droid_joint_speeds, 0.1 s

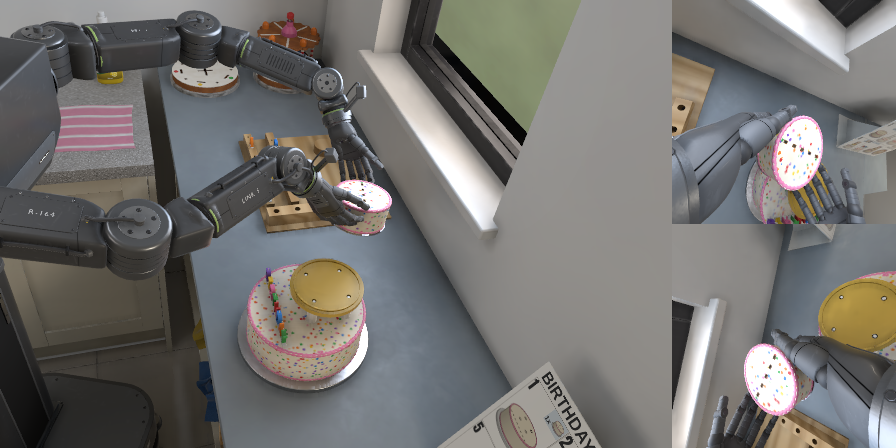R joints 79 -4 -81 56 52 -50 162, 676 180 1164, 43 86 -28, 42 -46 -78, 16, tips 58 74 72, 26 99 98, 4 105 104, -16 100 99, -36 84 85. L joints 88 45 -98 57 134 -51 68, 683 240 1164, 11 -96 -27, -56 -28 78, 16, tips 58 -74 73, 26 -99 98, 5 -107 103, -17 -99 99, -37 -85 85. Torso joints 881. Base. Camera 645 -758 1909, 1 75 -67, 99 9 12

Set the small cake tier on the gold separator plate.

[0.00, 0.05, 0.00, 0.08, -0.01, -0.01, 0.03, 0.99, 0.000, 0.000, 0.000, 0.000, 0.000, 0.000, 0.000, 0.000, 0.000, 0.000, 0.000, 0.000, 0.000, 0.000, 0.000, 0.02, 0.01, -0.02, 0.06, -0.03, 0.03, 0.05, 0.98, 0.000, 0.000, 0.000, 0.000, 0.000, 0.000, 0.000, 0.000, 0.000, 0.000, 0.000, 0.000, 0.000, 0.000, 0.000, 0.000, -0.005, -0.012, -0.03]
